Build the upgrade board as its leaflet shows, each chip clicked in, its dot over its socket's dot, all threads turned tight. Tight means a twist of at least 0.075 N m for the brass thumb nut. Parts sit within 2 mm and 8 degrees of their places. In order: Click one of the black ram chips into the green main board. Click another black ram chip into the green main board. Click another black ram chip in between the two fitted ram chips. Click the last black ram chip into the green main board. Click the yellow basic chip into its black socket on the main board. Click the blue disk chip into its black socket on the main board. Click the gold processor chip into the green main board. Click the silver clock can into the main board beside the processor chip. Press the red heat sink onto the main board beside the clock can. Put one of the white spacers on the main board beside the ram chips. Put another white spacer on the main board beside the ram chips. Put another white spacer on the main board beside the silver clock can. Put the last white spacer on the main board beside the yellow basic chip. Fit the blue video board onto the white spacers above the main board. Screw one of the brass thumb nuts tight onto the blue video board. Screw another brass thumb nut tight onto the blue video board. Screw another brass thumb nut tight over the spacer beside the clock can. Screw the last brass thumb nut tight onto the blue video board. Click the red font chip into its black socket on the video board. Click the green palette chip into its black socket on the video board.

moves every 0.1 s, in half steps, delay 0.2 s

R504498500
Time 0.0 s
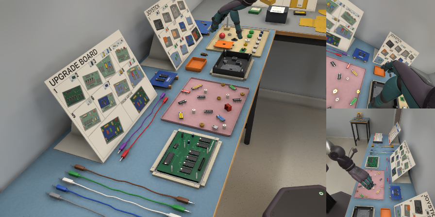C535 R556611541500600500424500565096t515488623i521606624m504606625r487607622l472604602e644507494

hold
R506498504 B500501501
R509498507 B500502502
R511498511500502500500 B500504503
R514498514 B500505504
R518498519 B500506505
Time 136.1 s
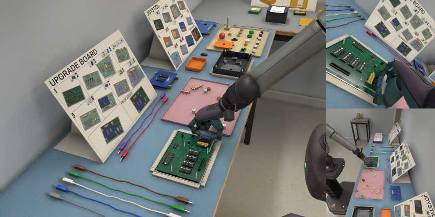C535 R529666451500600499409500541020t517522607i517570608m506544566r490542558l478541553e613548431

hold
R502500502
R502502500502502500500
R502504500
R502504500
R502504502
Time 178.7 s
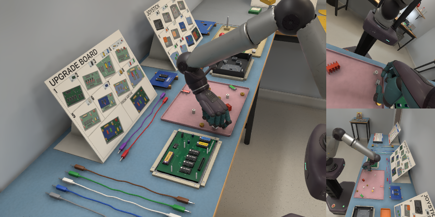C535 R540667468500600499572499431015t517526607i517568608m507544574r490540566l479539559e581566451

R502506500502504500500
R500510500502506500500
R500512500
R500512500500504500500
R500514500
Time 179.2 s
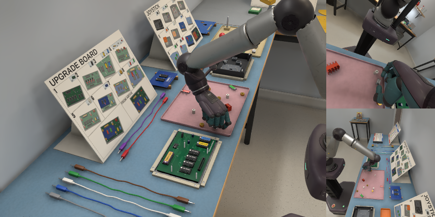C535 R539668468500600500571500429015t517526607i517568608m507544574r490540566l479539559e580566451

R502514500
R502514500
R502510500
R502508500
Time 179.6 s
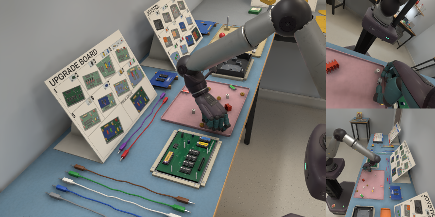C535 R539671468500600500570500429015t517526607i517568608m507544574r490540566l479539559e579567452

hold
hold
Rt500501500i500499500
Rt500505500i500495500
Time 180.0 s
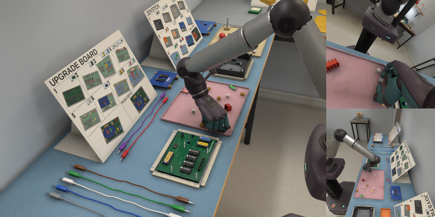C535 R539671468500600500570500429014t517526607i517567608m507544574r490540566l479539559e579567452

hold
Ri500495500
Rt500502500i501495500
Ri500497500
Rt500499499i500498499m500500499r500500499
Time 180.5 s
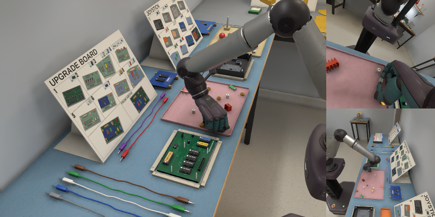C535 R539671468500600500570500429008t517530607i518562608m507544574r490540566l479539559e579567452

Rt500501498i500498498m500500497r500500497l500500498
hold
Rt501504499i501496499m500500497r500500497l501500497
Rm500500497r500500497
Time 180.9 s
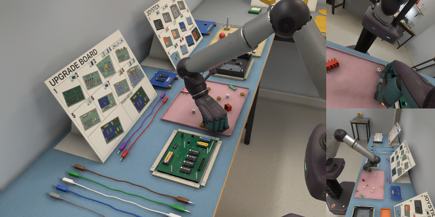C535 R539672468500600500570500429007t517530606i518561607m507544572r490540564l479539558e579568452

Rm500500497r500500497l501501498
Rm500500497r500500497l500500498
Rm500500497l500500498
hold
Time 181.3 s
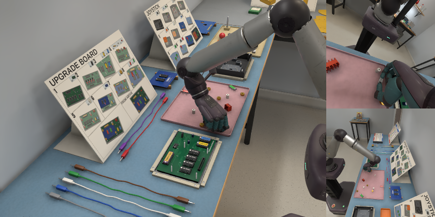C535 R539672468500600500570500429006t518531606i518561608m507544568r490540561l479540555e579567452

R502496502m500501498r500501498l500501499
R502488502
R502476500500502502500
R500464498500508502500
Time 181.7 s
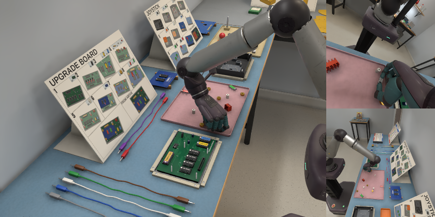C535 R539671468500600500570500429007t518531606i518561608m507545566r490541559l479540554e579567452

R498458496500516500500r499501499l500501499
R496460496500526500500
R492464495500536500500
R492470493500542500500
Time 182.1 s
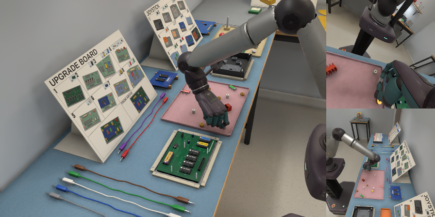C535 R538665467500600500563500422007t518531606i518561608m507545566r490541558l478541553e582565451

R489472491500546500500
R489478491500548500500
R489480491500550500500
R489482491500550502500
